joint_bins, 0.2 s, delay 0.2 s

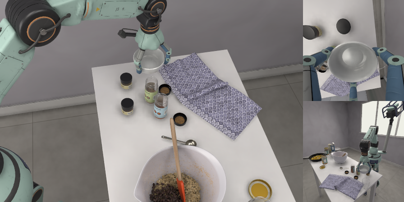R joints 22 37 68 4 67 -22, 564 -218 1026, 2 1 -100, 100 -1 2, 98, tips 0 -59 146, 48 27 147, -49 28 146. Torso joints 284. Camera -127 -660 1924, 49 30 -81, 55 -83 2

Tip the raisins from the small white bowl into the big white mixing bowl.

127 135 133 128 116 128 148 128 128 128 128 128 128 128 128 128 128
